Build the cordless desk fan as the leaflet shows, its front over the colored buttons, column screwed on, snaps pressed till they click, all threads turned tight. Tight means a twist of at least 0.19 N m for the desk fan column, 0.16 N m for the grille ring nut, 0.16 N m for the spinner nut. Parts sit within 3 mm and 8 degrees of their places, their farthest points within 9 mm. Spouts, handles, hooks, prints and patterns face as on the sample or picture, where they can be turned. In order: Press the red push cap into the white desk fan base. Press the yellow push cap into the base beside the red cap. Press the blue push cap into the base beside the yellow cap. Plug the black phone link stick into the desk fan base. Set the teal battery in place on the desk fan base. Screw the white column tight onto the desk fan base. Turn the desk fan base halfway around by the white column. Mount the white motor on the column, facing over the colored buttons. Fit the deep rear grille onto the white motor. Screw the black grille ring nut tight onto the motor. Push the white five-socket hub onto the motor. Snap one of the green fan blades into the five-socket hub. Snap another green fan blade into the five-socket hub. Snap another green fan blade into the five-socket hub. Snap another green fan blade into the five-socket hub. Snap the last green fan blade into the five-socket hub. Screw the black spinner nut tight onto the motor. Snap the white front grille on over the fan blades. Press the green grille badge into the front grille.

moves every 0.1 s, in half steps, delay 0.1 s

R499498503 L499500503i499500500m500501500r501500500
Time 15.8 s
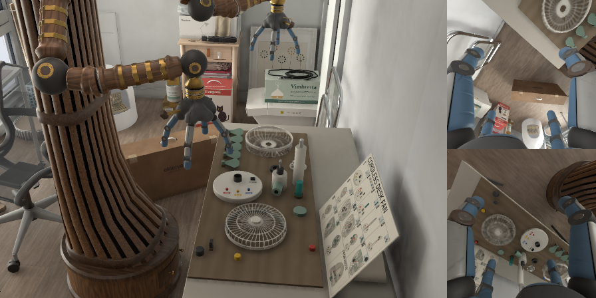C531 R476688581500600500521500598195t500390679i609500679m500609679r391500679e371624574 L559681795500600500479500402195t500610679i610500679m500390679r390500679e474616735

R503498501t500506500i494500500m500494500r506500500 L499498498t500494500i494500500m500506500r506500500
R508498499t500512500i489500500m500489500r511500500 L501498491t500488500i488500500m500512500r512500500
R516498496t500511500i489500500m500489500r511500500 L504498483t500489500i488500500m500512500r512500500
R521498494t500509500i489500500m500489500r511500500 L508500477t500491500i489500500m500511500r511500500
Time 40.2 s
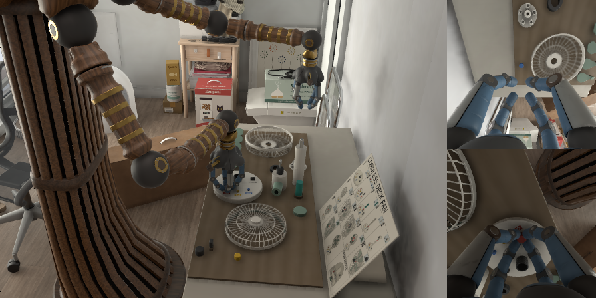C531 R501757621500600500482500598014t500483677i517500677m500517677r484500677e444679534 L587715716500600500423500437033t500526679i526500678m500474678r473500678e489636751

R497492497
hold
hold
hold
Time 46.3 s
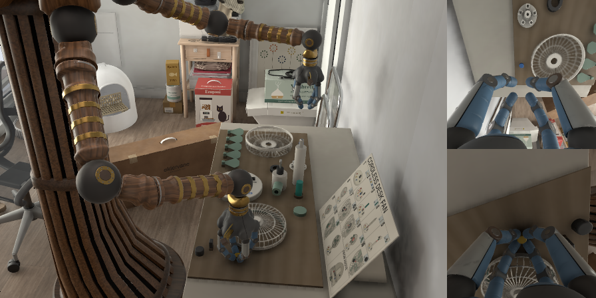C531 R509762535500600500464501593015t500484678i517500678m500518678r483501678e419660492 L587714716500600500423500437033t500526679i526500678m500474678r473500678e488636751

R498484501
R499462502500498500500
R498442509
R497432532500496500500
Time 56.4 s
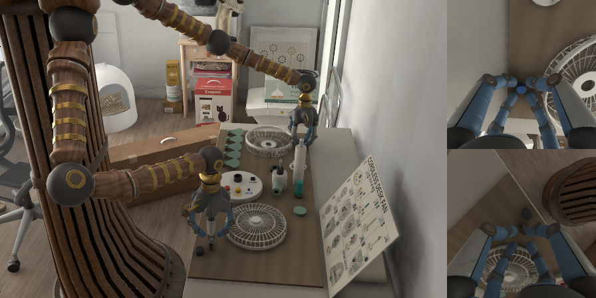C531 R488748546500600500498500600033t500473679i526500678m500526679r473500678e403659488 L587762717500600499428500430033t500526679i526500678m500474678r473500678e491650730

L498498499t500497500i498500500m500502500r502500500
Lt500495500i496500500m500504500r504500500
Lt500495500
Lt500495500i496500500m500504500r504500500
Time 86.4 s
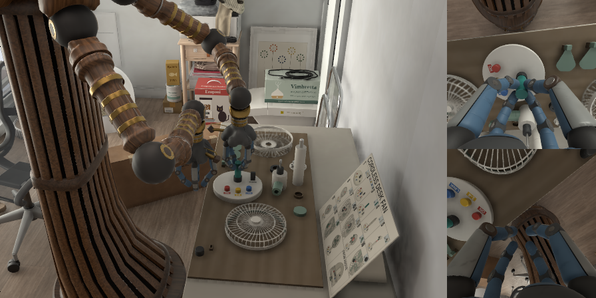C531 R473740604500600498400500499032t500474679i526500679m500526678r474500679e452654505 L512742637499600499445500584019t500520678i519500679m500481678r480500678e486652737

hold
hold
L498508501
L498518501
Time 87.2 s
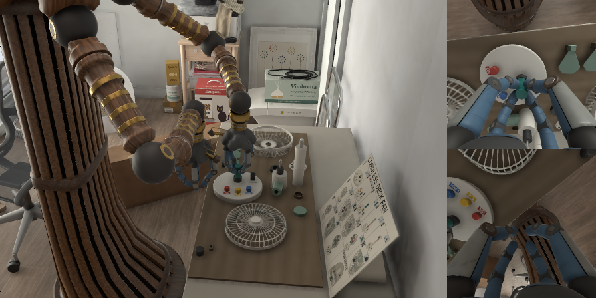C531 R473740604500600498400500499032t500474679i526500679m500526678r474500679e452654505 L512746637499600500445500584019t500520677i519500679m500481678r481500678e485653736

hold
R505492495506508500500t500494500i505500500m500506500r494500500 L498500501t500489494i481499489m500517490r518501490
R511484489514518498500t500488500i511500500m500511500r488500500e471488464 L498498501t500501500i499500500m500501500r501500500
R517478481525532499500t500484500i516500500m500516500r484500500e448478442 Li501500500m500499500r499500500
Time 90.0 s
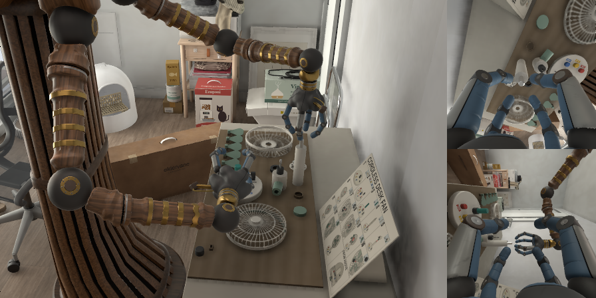C531 R506700576511500599571430493080t500450679i550500679m500550678r450500679e400667495 L572708640499600501460500408056t500538678i538500679m500462679r462500679e499645714

hold
L499500502
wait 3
R497498505 L497498505
hold
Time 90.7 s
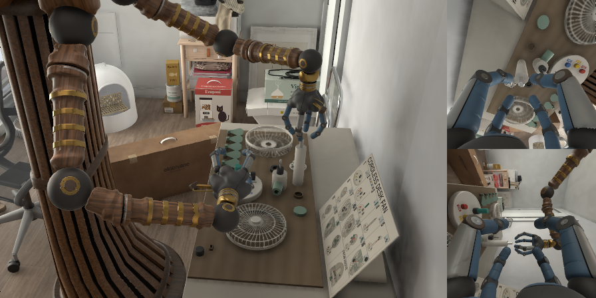C531 R506700576510500599571429493080t500450679i550500679m500550678r450500679e400667495 L573708640500600500460500408056t500538678i538500679m500462679r462500679e499646714

hold
L499500502
L499508502
L497522503
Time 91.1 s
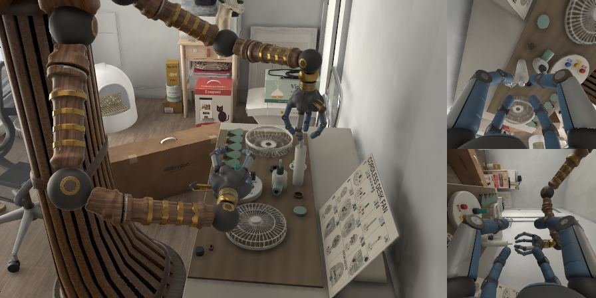C531 R506700576510500599571429493080t500450679i550500679m500550678r450500679e400667495 L573708640500600500460500408056t500538678i538500679m500462679r462500679e499646714

L497542503
L497556505498500499500
L497564505e490518493
L497564505
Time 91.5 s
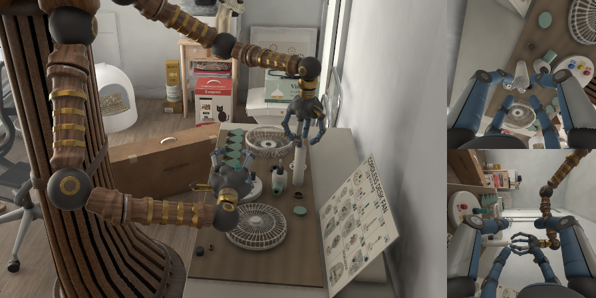C531 R506700576510500599571429493080t500450679i550500679m500550678r450500679e400667495 L572720641500600500460500408056t500538678i538500679m500462679r462500679e496650713

L497554503
L497542503
L497528503
L497516503
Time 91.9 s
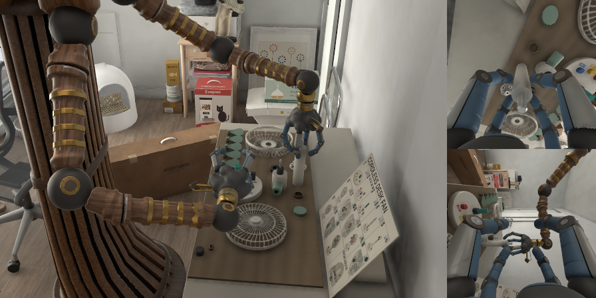C531 R506700576510500599571429493080t500450679i550500679m500550678r450500679e400667495 L572730641500600500460500408056t500538678i538500679m500462679r462500679e494653711

L498504501
hold
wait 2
Lt500496500i495500500m500505500r504500500
hold
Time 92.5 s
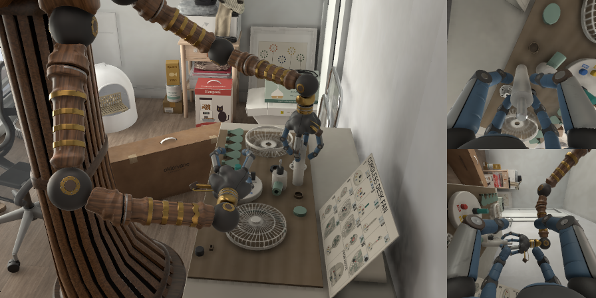C531 R506700576510500599571429493080t500450679i550500679m500550678r450500679e400667495 L572731641500600499460500408056t500538678i538500679m500462679r462500679e494654711

Lt500496500i495500500r505500500
Lt500496500i495500500m500505500r505500500
Lt500496500i495500500m500505500r505500500
Lt500496500i495500500m500505500r505500500
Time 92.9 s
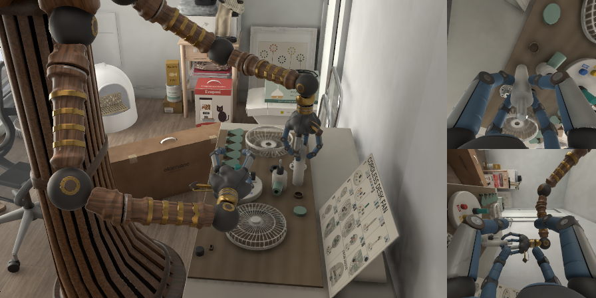C531 R506700576510500599571429493080t500450679i550500679m500550678r450500679e400667495 L572731641500600499460500408043t500531678i531500679m500469679r469500679e494654711

Lt500496500i495500500m500505500r505500500
Lt500499500i498500500m500501500r501500500
Lt500490495i484500492m500516492r515500492
Lt500480489i470500482m500531482r530500482
Lt500472483i459500472m500541472r541500473
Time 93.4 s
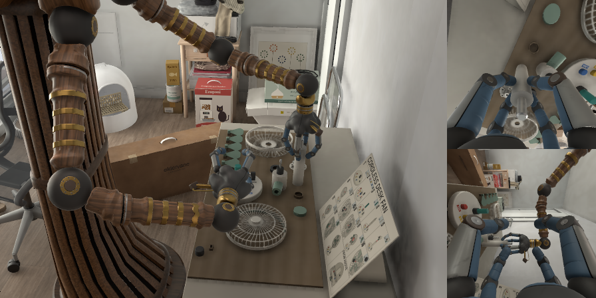C531 R506700576510500599571429493080t500450679i550500679m500550678r450500679e400667495 L572731641500600499460500408037t500529678i528500679m500472679r471500678e494654711

Li461500473m500539473r539500474
L499494502
L497486503t500474484m500538474
L497472503
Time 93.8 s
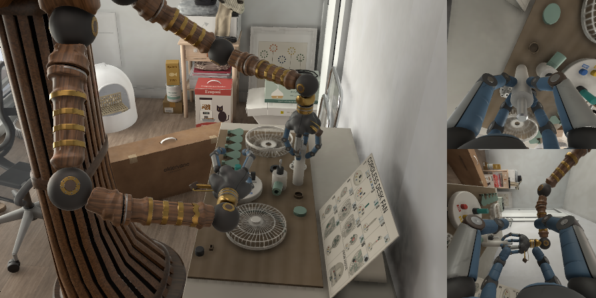C531 R506700576510500599571429493080t500450679i550500679m500550678r450500679e400667495 L572731641500600500460500408035t500528678i527501678m500473678r472500678e494654711

L497456503e512482505
L483438507501502498500e506484521
L459422516501504496500e493496541
L431418520502516493500e479506558
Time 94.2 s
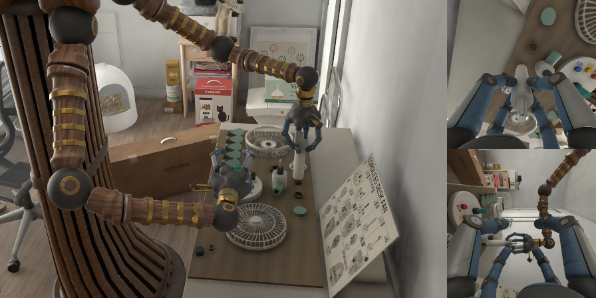C531 R506700576510500599571430493080t500450679i550500679m500550678r450500679e400667495 L570720642502600500459501409035t500528677i527501678m500473678r472500678e494652718

R497496503 L404422521506534490500e472508564
L387432513506546492500e473506560
L381442505507554496500e489484557
L379452492507560502500e519438559
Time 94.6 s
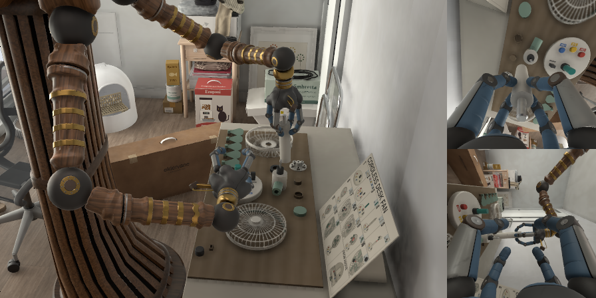C531 R506700576510500599570429493080t500450679i550500679m500550678r450500679e400667495 L546702645511599501433508426035t500528677i527501678m500473678r472500678e488653732

L379464484507562509500e530426548
L382476479504562513500e528436527
L385492474502562516500e528448511
L404508475500552515500e518470499
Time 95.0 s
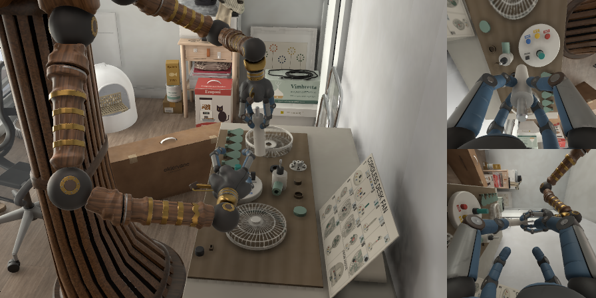C531 R506700576510500599571430493080t500450679i550500679m500550678r450500679e400667495 L524697641507600501409507459035t500528677i527501678m500473678r472500678e494639740

L434528481499536513500
L464536489498520509500
L487530497i462499474m499538474r538502474
L496518501
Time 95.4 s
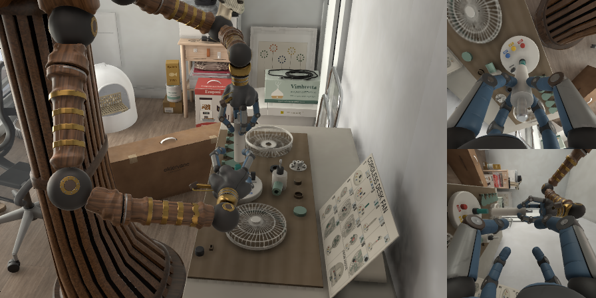C531 R506700576510500599571429493080t500450679i550500679m500550678r450500679e400667495 L512703637500600500402501482035t500528677i527501678m500473678r472500678e493640739

hold
hold
hold
hold
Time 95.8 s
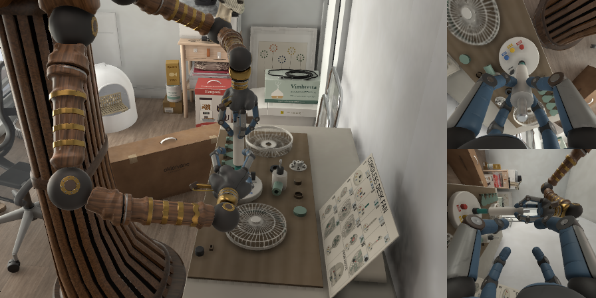C531 R506700576510500599571429493080t500450679i550500679m500550678r450500679e400667495 L512705637500600500402500481035t500528677i527500678m500473678r472500678e493641739

hold
L497510503
L497526505
L497546505e491514498
L497558503e489518497
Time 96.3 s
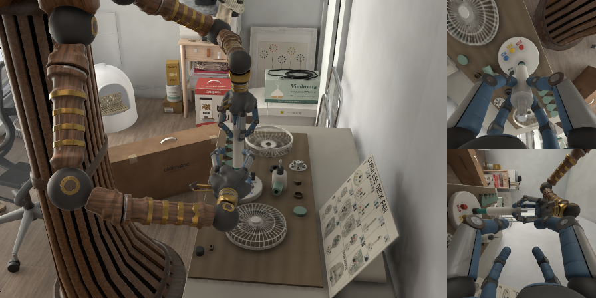C531 R506700576510500599571429493080t500450679i550500679m500550678r450500679e400667495 L512711637500600500402500481035t500528677i527500678m500473678r472500678e491643739

L499554502e489520497
L499542502e491516496
L497526503
L499514502
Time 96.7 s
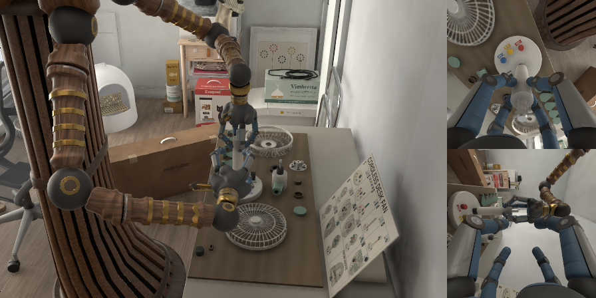C531 R506700576510500599571429493080t500450679i550500679m500550678r450500679e400667495 L512720637500600500402500481035t500528677i527500678m500473678r472500678e489646739

hold
hold
hold
L499508502
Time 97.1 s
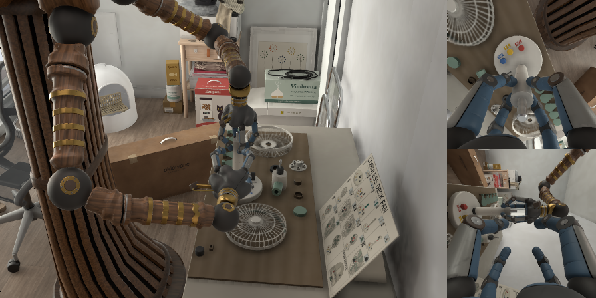C531 R506700576510500599571429493080t500450679i550500679m500550678r450500679e400667495 L512721637500600500402500481035t500528677i527500678m500473678r472500678e489647739

L499516502500504500500
L497512503500526500500
L497502503500552500500
L499502502500580500500e535450498
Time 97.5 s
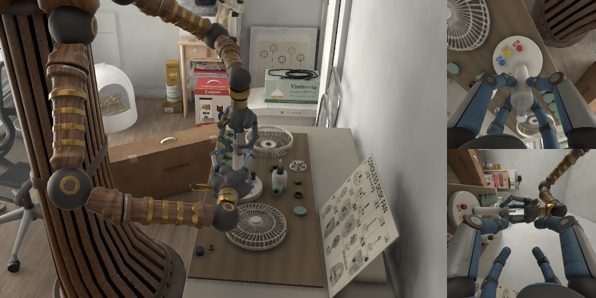C531 R506700576510500599570429493080t500450679i550500679m500550678r450500679e400667495 L512723637500600500400500501035t500528677i527500678m500473678r472500678e490645739

L499502502500598500500
L497502503500606500500e541436491
L497502503500608500500
L499502502500608500500
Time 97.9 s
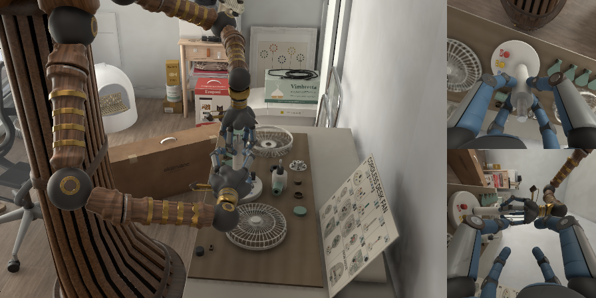C531 R506700576510500599571429493080t500450679i550500679m500550678r450500679e400667495 L512723637500600500436500577035t500528677i527500678m499473678r472500678e499631738

L499502502501604502500e533442484
L497502503500604500500
L497502503500604500500e528446480
L499502502500602500500
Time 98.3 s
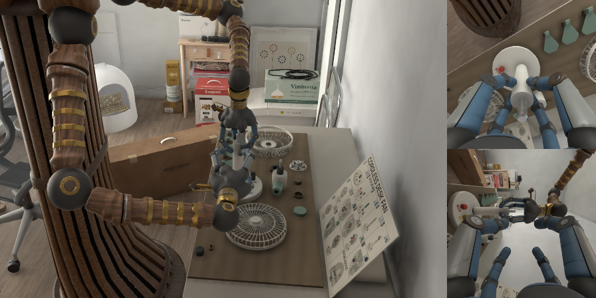C531 R506700576510500599571429493080t500450679i550500679m500550678r450500679e400667495 L512724637500600501499499600035t500528677i527500678m499473678r472500678e505619735

L499502502500602500500e523450477
L497502503500604500500
L497500503500604500500
L499498502500602500500e518454476
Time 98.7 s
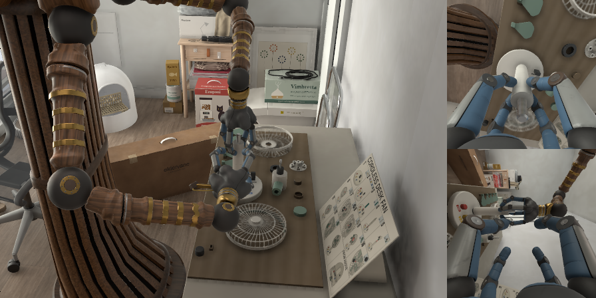C531 R506700576510500599571429493080t500450679i550500679m500550678r450500679e400667495 L511724637501600500569499572035t500528677i527500678m499473678r472500678e509608731

L499498502500602500500
L497498503500602500500e517454470
L499498502500600500500
L499498502500598500500i462501475r539501474
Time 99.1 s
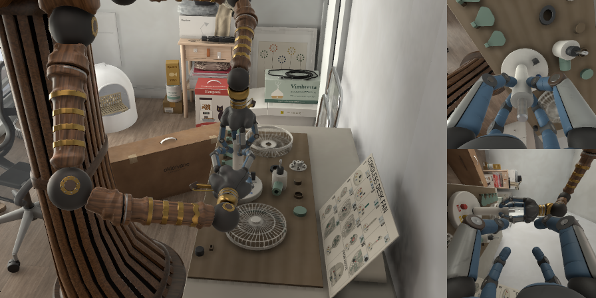C531 R506700576510500599571430493080t500450679i550500679m500550678r450500679e400667495 L512724637501600500600499504035t500528677i527500678m499473678r472500678e513598726

L499498502500598500500e511464472
L499498502500598500500
L499498502500598500500e510464468
L499498502500598500500
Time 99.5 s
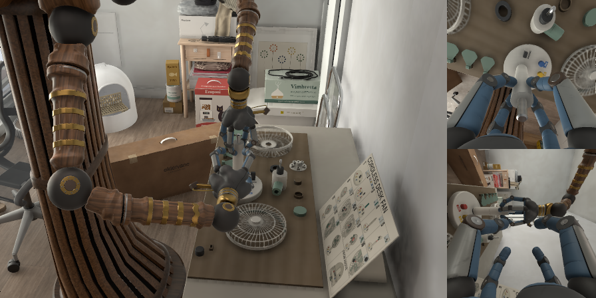C531 R506700576510500599571430493080t500450679i550500679m500550678r450500679e400667495 L512724637500600500570500429035t500528677i527500678m499473678r472500678e515590720

L499498502500596500500
L499498502500596500500e506468471
L499498502500598500500
L499496502500572500500
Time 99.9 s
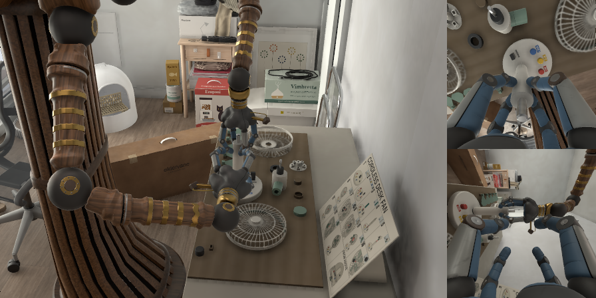C531 R506700576510500599570429493080t500450679i550500679m500550678r450500679e400666495 L512724637500600500506500400035t500528677i527500678m499473678r472500678e516583715

L499490502500532500500
hold
L497490503
hold
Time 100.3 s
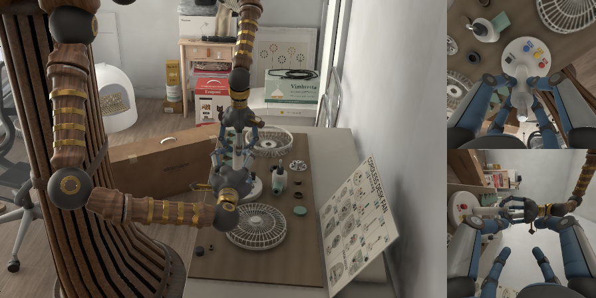C531 R506700576510500599571430493080t500450679i550500679m500550678r450500679e400666495 L512724637500600500499500400035t500528677i527500678m499474678r472500678e516582714

hold
L496492501500502500500t500481490i472501484m500528484r529500484
L496496501500500500500t500494497i491500496m500509496r509500496
L496496501500476500500t500501500i501500500m500499500r499500500
L496496501500446500500t500501500i501500500
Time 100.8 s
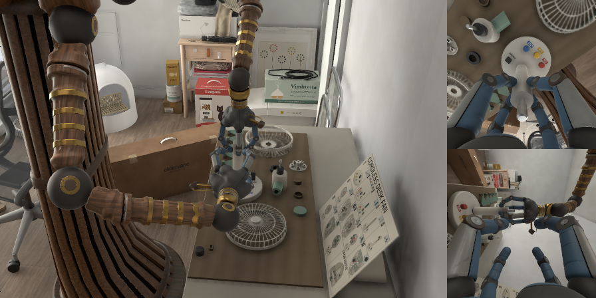C531 R506700576510500599571429493080t500450679i550500679m500550678r450500679e400666495 L512724637500600500501500400037t500529678i528501678m500473678r472500678e516583714

L498498501500422500500t500502499i501500499m499499499r498501499e492550538
L499498502500410500500t500502499i501500499m499499499
L497500503500404500500t500505500i506499499m499494499r494501500
L496500501500400500500t500505501i507499500m500493500r494500501
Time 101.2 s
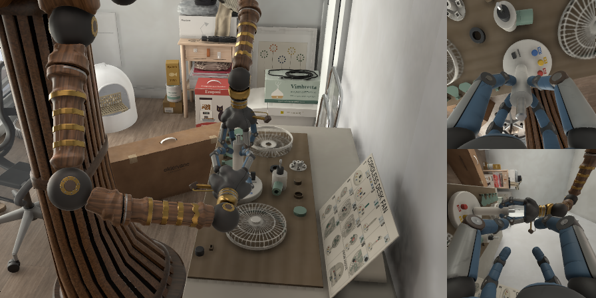C531 R506700576510500599571430493080t500450679i550500679m500550678r450500679e400667495 L512723637500600500565500424043t500532677i531501678m500469678r469500678e514592722

L499500502500400500500i506499501m500494501
L499498502499400498500t500502501
L499500502499400498500e489538520
L499500502500400500500
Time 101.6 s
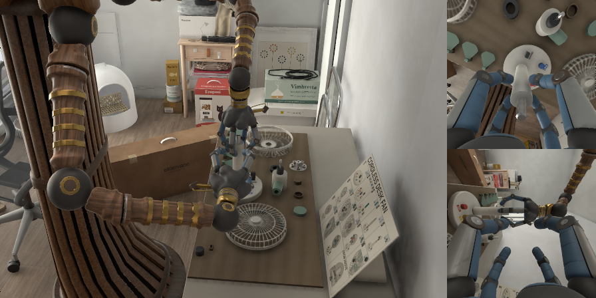C531 R506700576511500599571429493080t500450679i550500679m500550678r450500679e400667495 L512723637500600500598500480053t500536678i536500679m500464679r464500679e512601728

L499498502500400500500
L496500501500400500500
L498500501500400500500t500501500e483548515
L498500501500400500500
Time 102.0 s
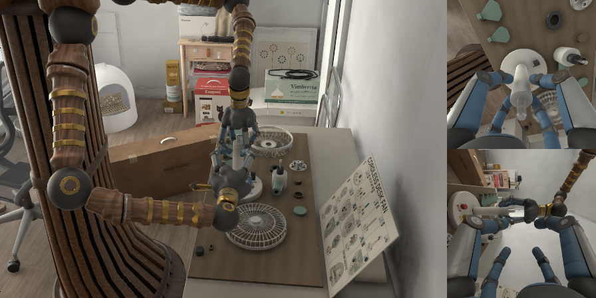C531 R506700576510500599571429493080t500450679i550500679m500550678r450500679e400667495 L512723637500600500585500553053t500536678i537500679m500464679r464500679e508611733

L499500502500400500500e481546514
L497500503500400500500
L497498503502398499500
L499498502502398499500e476554511
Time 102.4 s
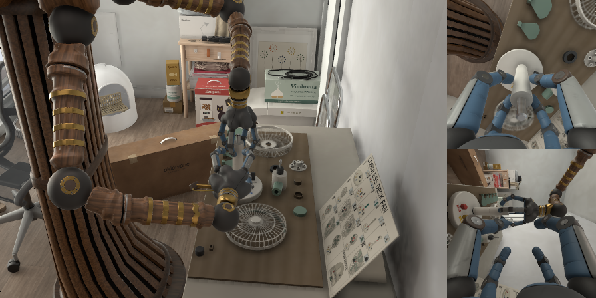C531 R506700576510500599571429493080t500450679i550500679m500550678r450500679e400667495 L512723637500600500514500599054t500537678i537500679m500464679r464500679e503623737

L498500501499398498500
L498500501499396498500e471556508
L498500501500394500500
L499500502500394500500e466560503
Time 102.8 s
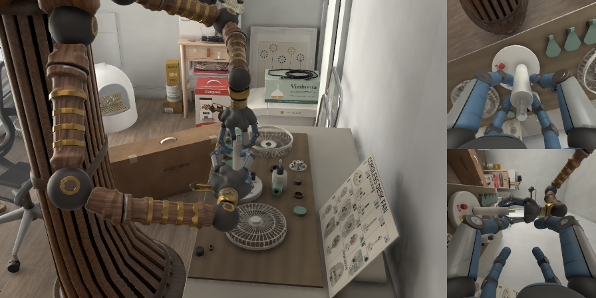C531 R506700576510500599571429493080t500450679i550500679m500550678r450500679e400667495 L512723637500600500448500586054t500537678i537500679m500464679r464500679e496635739

L497500503499396498500
L497498503499398498500e464558498
L498498501500404500500e476542494
L498500501500412500500e479534493
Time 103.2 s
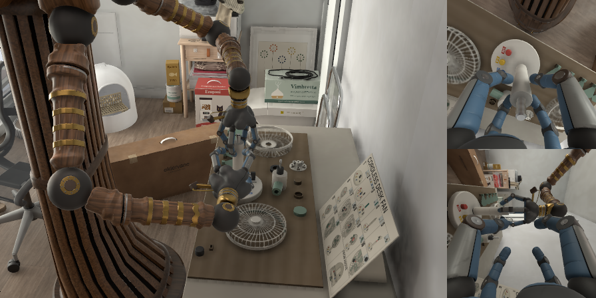C531 R506700576510500599571429493080t500450679i550500679m500550678r450500679e400667495 L512723637500600500401500516054t500537678i537500679m500464679r464500679e489647739

L499500502500408500500
L499500502500398500500e457560487
L497498503501392498500
L497498503501390498500e449564475
